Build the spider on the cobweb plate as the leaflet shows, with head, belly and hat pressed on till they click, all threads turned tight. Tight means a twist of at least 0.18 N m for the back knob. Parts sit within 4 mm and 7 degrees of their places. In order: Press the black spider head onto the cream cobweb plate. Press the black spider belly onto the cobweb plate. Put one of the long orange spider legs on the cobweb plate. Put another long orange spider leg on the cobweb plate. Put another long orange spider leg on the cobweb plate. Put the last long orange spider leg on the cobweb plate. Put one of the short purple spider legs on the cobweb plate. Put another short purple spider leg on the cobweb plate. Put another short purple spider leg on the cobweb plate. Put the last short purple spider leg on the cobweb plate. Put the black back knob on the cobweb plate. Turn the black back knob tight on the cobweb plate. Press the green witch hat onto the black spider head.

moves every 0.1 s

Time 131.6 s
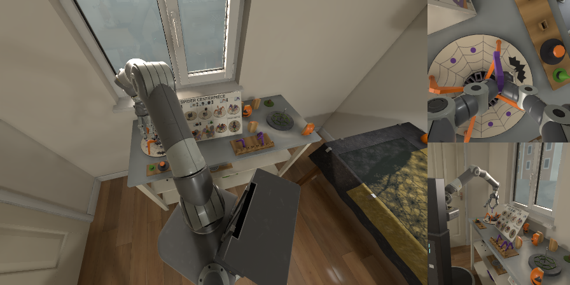C552 R412658404527595484481489402001t500488675i530598675m500512678r470595676e457557349 E437553

R448521511500488498500
R454523510501490498500
R462523508501492499500
R471522507501493499500
R481521506501495499500
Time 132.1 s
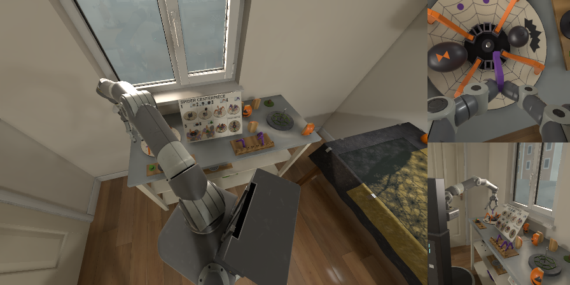C552 R388670409534594489498489401001t500488675i530598675m500512678r470595676e436582352 E437553

R490520504
R496515502
R499509501
hold
hold
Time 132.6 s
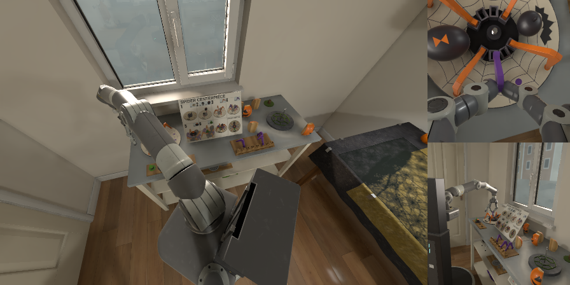C552 R385677410534593490500490401001t500488675i530598675m500512678r470595676e432589352 E437553

hold
hold
R501501501499500501500
R502502502
R502501502499500500500
